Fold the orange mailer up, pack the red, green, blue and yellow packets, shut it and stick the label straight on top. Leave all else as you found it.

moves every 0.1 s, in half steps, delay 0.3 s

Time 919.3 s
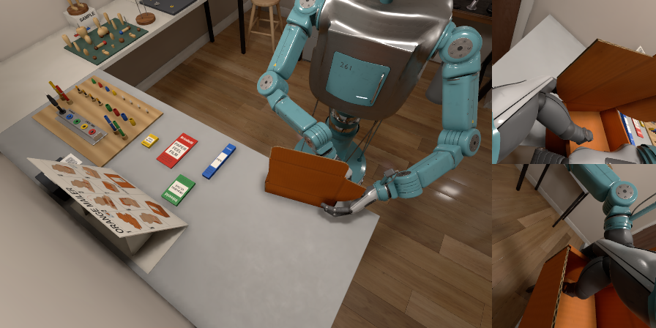C556 R570707366497600491581497441030t515524624i522569626m504569625e517662446 L560692349417521552539456581074t515498624i521409626m505409625e669677387

R508500507500478500500t500506500i500494500m500494500
R508500507500476500500i500494500m500494500
R508500507500478500500t500504500i500494500m500495500
R505500504500486500500t500505500i500494500m500494500
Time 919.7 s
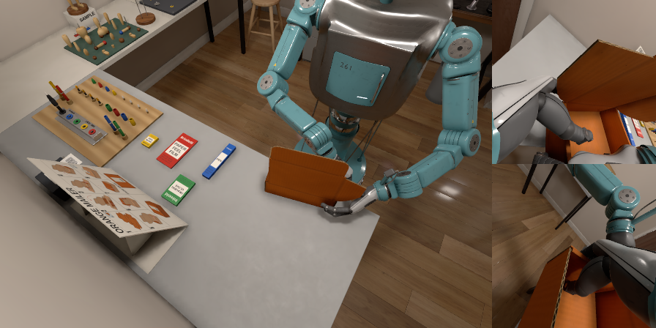C556 R571707367498600491586497448021t515528625i522563626m504565626e518662445 L560692349417521552539456581074t515498624i521409626m505409625e669677387

R502500501500494500500t500505500i500494500m500494500
Rt500505500i499493500m500494500
Rt501506498i499495498m500498498
Rt502517494i499489495m500495497 L498500499502502501500
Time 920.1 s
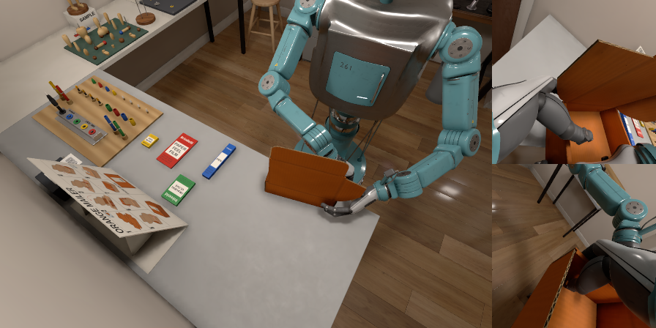C556 R573707368499600491592497460009t515533625i522556626m504558626e518661443 L560692349417521552539456581074t515498624i521409626m505409625e669677387

R499502498500502500500t503527488i499483491m500492495 L497500497502504501500
R497500489500508500500t504530486i498481490m501491495 L490502491500508500500
R495500480500516500500i496481491m501490495 L484502485500514500500
R493500473500518500500t502530487i492483492 L480500482500518500500
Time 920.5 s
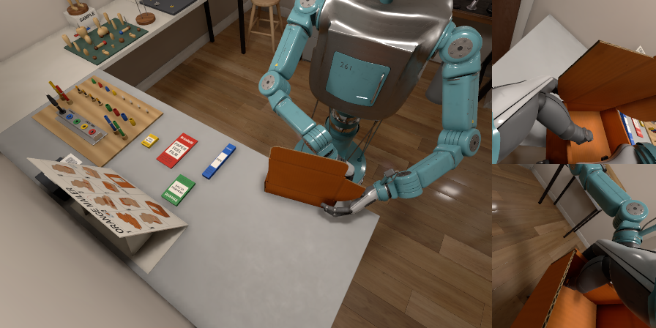C556 R573707368499600491592497460005t515535624i522554626m504556625e519661443 L559692349417520553540455580074t515498624i521409626m505409625e668677386

R491500472500520500500 L478498481500520500500
R489500472500520500500i497481491m500489495 L476498483500520500500
R491500474500520500500 L478500483498520499500
R492500479500516500500 L481502486498516499500
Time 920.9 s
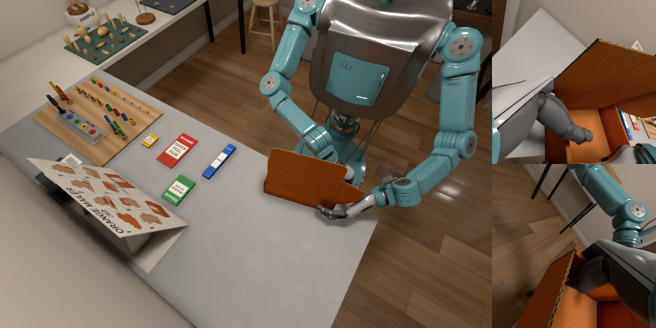C556 R571707364498600491587497451004t515536624i523553625m505556625e520660442 L556692346424520561549455575074t515498624i521409626m505409625e660675381

R494500484500512500500 L486500490500510500500
L493500496500506500500
hold
hold
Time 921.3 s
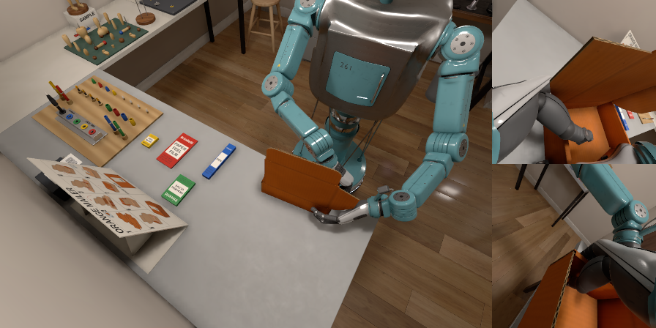C556 R570707359497600492580497440004t515536624i524552625m504556625e522660441 L552692344432520571558456568074t515498624i521409626m504409625e650671377

L500500500
Rt504523491i496485493m501491496
Rt501508498i498495498m500497499
Rt500499500i500501500m500501500
Ri500502500
Rt500499500i500502500m500502500
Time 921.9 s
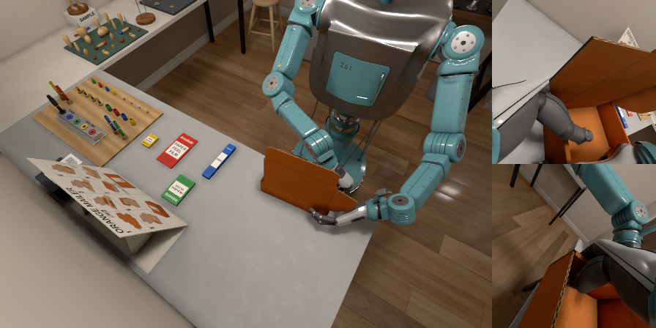C556 R569707358497600492579497438004t515535624i525552625m504556625e522660441 L552692343434520572559456567074t515498624i521409626m505409625e650671377

Rt500498500i500502500m500502500
Rt500495500i500507500m500506500
Rt500489500i499513500m500511500
Rt501485499i499516500m500513499
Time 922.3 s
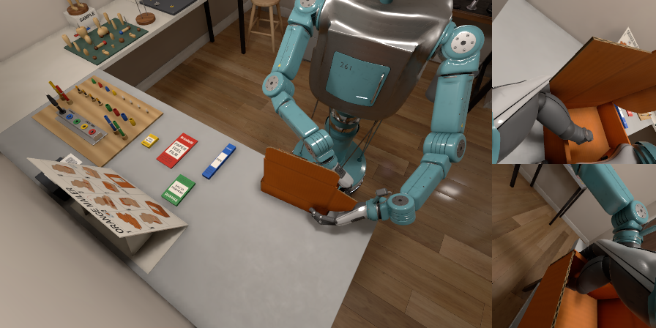C556 R569707359497600492579497438009t515533625i524555625m504559626e522660441 L552692343434520572559456567074t515498624i521409626m505409625e650671377

Rt501487500i498516500m500514500
Rt500493500i498511500m500509500
Ri498506500
hold
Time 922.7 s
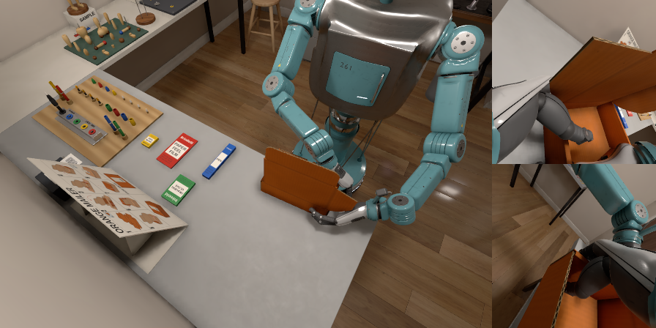C556 R569707359497600492579497438037t515519624i523571626m504572625e522660441 L552692343434520572559456567074t515498624i521409626m505409625e650671377

hold
R500498500
R501494502500496500500
R501490502500490500500
R503486505500486500500
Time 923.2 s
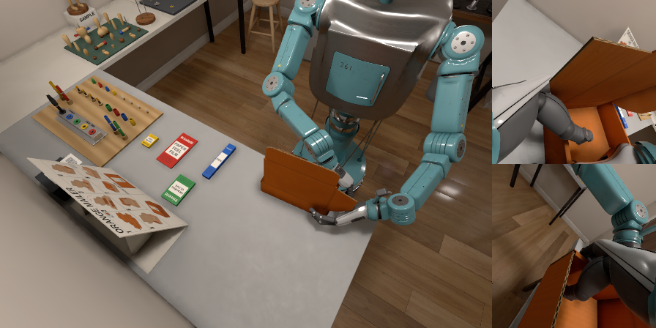C556 R569707359497600492579497438045t515516625i521577625m504577625e522659440 L552692343434520572559456567074t515498624i521409626m505409625e650671377

R504484507500484500500
hold
R499496502500496500500
R500500500
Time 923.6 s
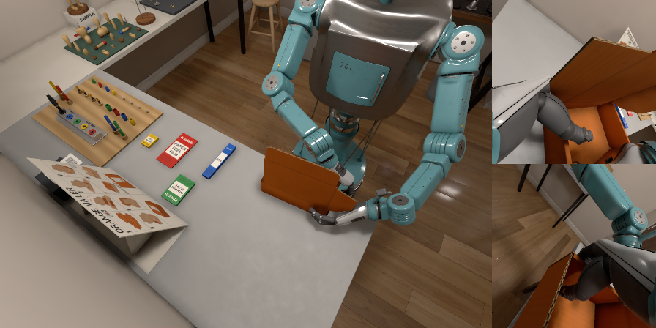C556 R570705360498600491584497446045t515516625i521577625m504577625e521658440 L552692343434520572559456567074t515498624i521409626m504409625e650671377

hold
R502498501 L501500498500498500500t500497500i500501500m500503500
R502484507 L508500494499492498500t500491500i500507500m500508500
R503466511 L516500488499486498500t500488500i500510500m500512500
R497434512499498502500 L526498481497478497500t500488500i500510500m500512500
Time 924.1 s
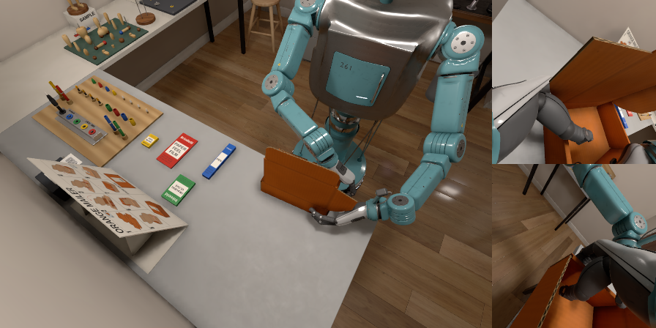C556 R570704360498600491585497447045t515516625i521577625m504577625e521658440 L552692343433520572559456567074t515498624i521409626m505409625e650671377

R483412514497496503500 L529496477497472497500t500496500i500509500m500505500
R451422525490494507500 L524496482496476499500t500497500i500504500m500504500
R417452536482492513500e423484544 L516496488498486499500t501500500
R396484536475494514500e417500570 L509498492496494499500t501491499i500505499m500505499
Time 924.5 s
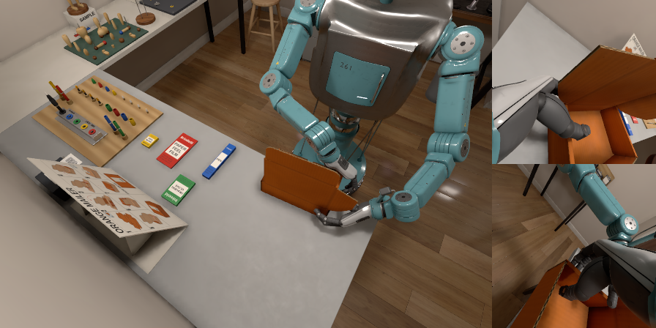C556 R570694362497599490586498448045t515516625i521577625m504577625e517654440 L555692340425523563549456575051t515486624i521419626m505421626e658672379

R389510530469498512500e427514585 L509496492490498499500t500501500i500501500m500501500
R396536520472500511500 L516490488480502498500t500494499i500505499m500502499
R409554511477500508500 L524486482470504497500t499502500i500499500m499498500
R437572501 L527484479466504496500i500499500
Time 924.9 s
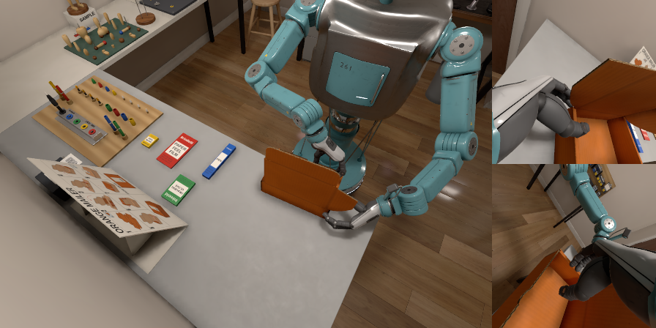C556 R552685368489596475588497452045t515516625i521577625m504577625e500654453 L558692337420525555542458581043t516482624i521424625m505424625e662673380

R462582493496500501500 L526484483463504498500
R483574493 L518480489463506500500
R497558497 L509478496465508500500
R500540500 L509480505470506502500
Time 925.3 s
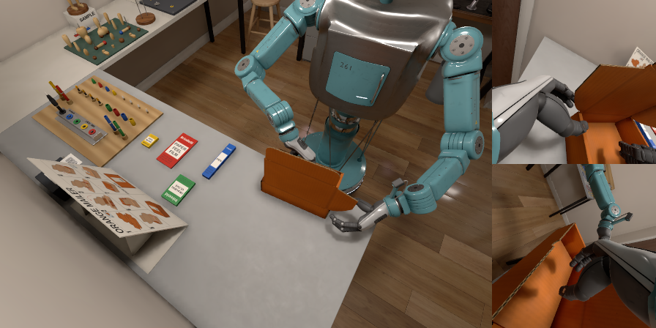C556 R535698369485591462588495453045t515516625i521577625m504577625e497660464 L563689333422538549543476587044t515482624i521424625m504423625e667671379

R502526501 L510484515479504500500
R499520502 L515492527487502496500e534494506
Rt502501500 L516498538492502491500
L511500547495500488500
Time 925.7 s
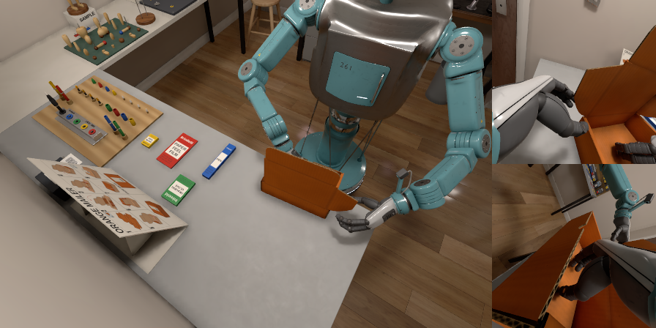C556 R533708368485591462588494453045t514516624i521577625m504577625e499662464 L566685333424549542547497588045t515483624i521424625m504423625e671670380

Rt503501500 L499500552494500486500
L482498553494500486500
Rt504502500 L469498549495496488500i500505500
L459496542498484491500i501505500
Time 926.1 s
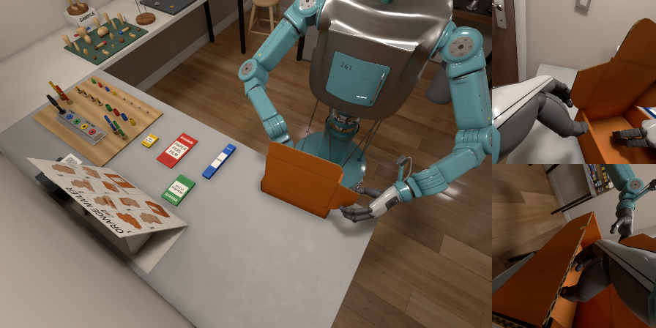C556 R534708369485591461588495452046t513516624i521576625m504577625e499663464 L570684341427557538547500588046t515483624i521420625m504423625e678669381

Ri500501500 L453494534499474496500
Rt505503501 L448494522500468500500i501505499
L447496512500464500500
R500518500 L448500501500464500500i501501500
